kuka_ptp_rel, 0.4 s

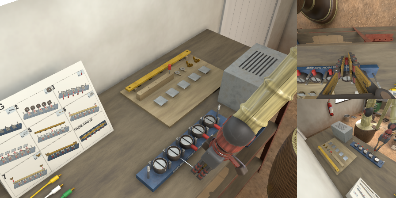R joints -70 4 35 110 -36 27 91, 262 434 896, 30 6 -95, -19 98 0, 12. Torso joints 190. Base. Camera -99 910 1740, 60 -44 -67, -59 -81 0

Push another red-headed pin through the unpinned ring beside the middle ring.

PTP_REL {A1 0.97, A2 0.65, A3 -0.17, A4 -0.58, A5 0.10, A6 -0.22, A7 -1.03}
GRIP(7.1)
